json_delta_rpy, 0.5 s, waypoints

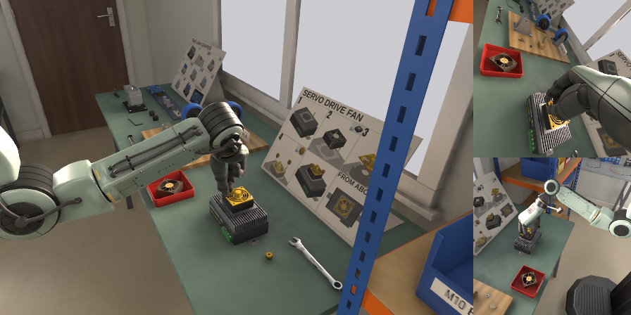R 602 -24 109, -1 0 -100, 77 64 0, 0, tips 15 46 148, 32 66 150, 8 66 148, -13 50 70. Camera 186 -560 592, 56 66 -50, 76 -65 0

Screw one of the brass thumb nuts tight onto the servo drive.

{"arm": {"position": {"x": 1.3, "y": 2.6, "z": 0.4}, "rotation": {"roll": -0.2, "pitch": -0.6, "yaw": -36.3}, "thumb": {"thumb_x": 7.3, "thumb_y": 24.5, "thumb_z": -9.6}, "index": {"index_x": -3.6, "index_y": -11.3, "index_z": -4.6}, "middle": {"middle_x": -0.4, "middle_y": -7.9, "middle_z": -3.9}, "ring": {"ring_x": 0.0, "ring_y": 2.6, "ring_z": -2.4}}}
